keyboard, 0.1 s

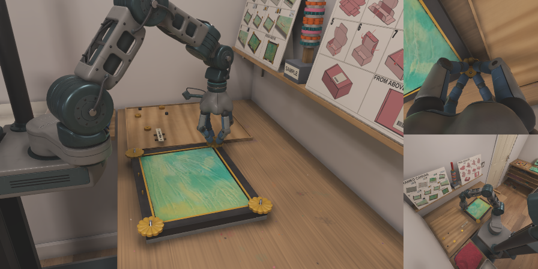R 47 462 935, -1 100 0, 84 1 54, 20, tips 0 -19 157, 19 0 157, 0 20 157, -20 0 156. Base. Camera 520, 0 44 90, 100 -1 0

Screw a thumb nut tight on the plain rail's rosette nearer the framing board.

> e12 x15
